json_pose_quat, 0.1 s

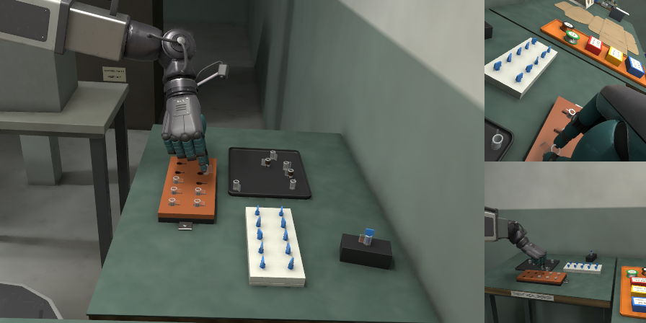R 622 -177 61, 23 -7 -97, -28 -96 0, 0, tips 22 36 123, 20 59 122, 6 29 74, -8 26 66, -19 29 67. Base. Camera 449 -970 495, 27 84 -46, 96 -28 7
{"arm": {"position": [0.622, -0.177, 0.061], "rotation": [0.017, 0.983, -0.138, 0.118], "gripper": 0.000, "thumb": [0.022, 0.036, 0.123], "index": [0.020, 0.059, 0.122], "middle": [0.006, 0.029, 0.074], "ring": [-0.008, 0.026, 0.066], "little": [-0.019, 0.029, 0.067]}, "base": [0.000, 0.000, 0.000]}

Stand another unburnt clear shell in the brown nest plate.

{"arm": {"position": [0.609, -0.181, 0.053], "rotation": [0.017, 0.984, -0.122, 0.128], "thumb": [0.022, 0.042, 0.121], "index": [0.020, 0.054, 0.121], "ring": [-0.009, 0.026, 0.069], "little": [-0.016, 0.029, 0.065]}}
